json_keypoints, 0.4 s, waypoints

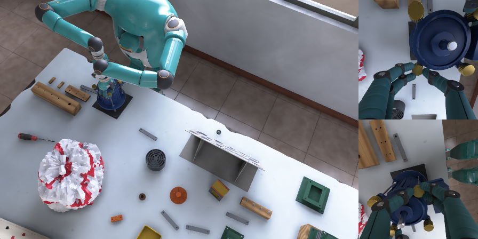R 344 -54 203, 0 -1 -100, -98 20 0, 13, tips 0 -17 144, 12 11 145, -12 16 146. L 443 51 204, 0 -1 -100, -100 7 0, 13, tips 0 17 145, 12 -16 146, -12 -12 146. Base. Camera 1022 740 1529, -42 -19 -89, -48 88 4
{"right": {"points": [344.5, -53.4, 322.8, 360.5, -57.8, 202.8, 327.9, -51.2, 202.8], "thumb": [0.0, -17.0, 144.3], "index": [11.5, 10.7, 144.9], "middle": [-11.5, 15.8, 145.8]}, "left": {"points": [443.1, 52.6, 323.8, 426.1, 52.4, 203.9, 459.5, 50.0, 203.8], "thumb": [0.0, 16.5, 144.8], "index": [11.5, -16.1, 145.9], "middle": [-11.5, -11.8, 145.6]}, "base": [0.0, 0.0, 0.000]}

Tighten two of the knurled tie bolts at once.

{"right": {"points": [344.4, -53.6, 322.8, 353.8, -57.1, 202.8, 334.3, -52.8, 202.9], "thumb": [0.0, 5.9, 133.0], "index": [11.5, 0.2, 139.8], "middle": [-11.5, -3.8, 137.8]}, "left": {"points": [443.1, 52.7, 323.8, 432.7, 52.5, 203.8, 453.0, 50.8, 203.8], "thumb": [0.0, -6.7, 133.2], "index": [11.5, 2.5, 137.9], "middle": [-11.5, 1.3, 139.9]}, "base": [0.0, -0.1, 0.000]}
